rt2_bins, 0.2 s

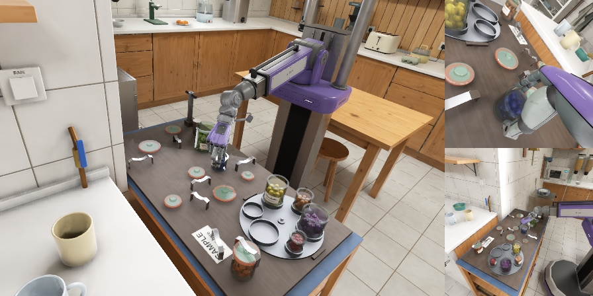R 650 10 62, 0 0 -100, 94 35 0, 70, tips 15 6 122, 23 92 122, 7 92 123, -9 31 78, -18 32 70. Base. Camera 1367 521 674, -69 -49 -54, -63 77 11

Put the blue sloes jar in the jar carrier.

0 129 128 127 128 128 128 46 128 128 128 128 128 128 128 128 128 128 128 128 128 128 128 128 128 128
